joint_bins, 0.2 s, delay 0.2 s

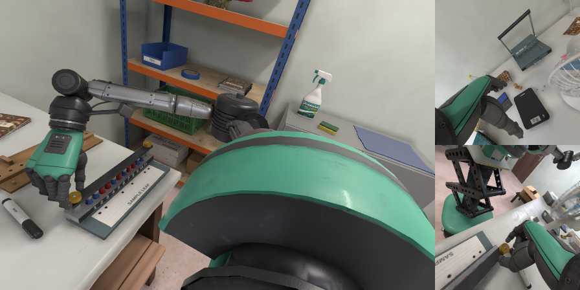R joints 77 73 -65 99 120 -90 -88, 435 -292 839, -2 1 -100, -39 92 2, 20, tips 15 23 124, 15 71 125, 6 44 74, -10 40 66, -21 39 60. L joints 104 53 -45 106 73 -109 41, 516 242 1132, 0 0 -100, -100 0 0, 96, tips 15 12 123, 21 -106 124, 4 -106 125, -13 -107 122, -28 -104 102. Torso joints 164. Base. Head -72 30. Camera 130 -86 1223, 15 -82 -55, -93 -31 22

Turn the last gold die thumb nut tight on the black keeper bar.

131 116 129 112 124 122 126 34 128 127 129 129 129 128 127 128 129 127 128 128 128 128 128 128 127 128 127 128 128 128 255 128 128 128 128 128 128 128 128 128 128 128 128 128 128 128 128 128 128 128 128 128
